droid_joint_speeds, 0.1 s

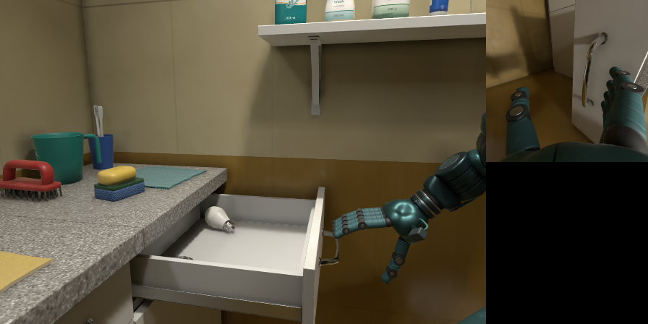R joints 56 56 117 -45 13 -93, 461 -242 705, 50 51 -71, 49 51 71, 126, tips 0 -76 144, 35 74 146, 12 74 147, -12 74 147, -35 73 147. Camera -31 348 1049, 85 -50 -20, -51 -86 -1

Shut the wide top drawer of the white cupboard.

[0.00, 0.03, -0.01, 0.00, -0.01, -0.01, 0.00, 0.000, 0.000, 0.000, 0.000, 0.000, 0.000, 0.000, 0.000, 0.000, 0.000, 0.000, 0.000, 0.000, 0.000, 0.000]
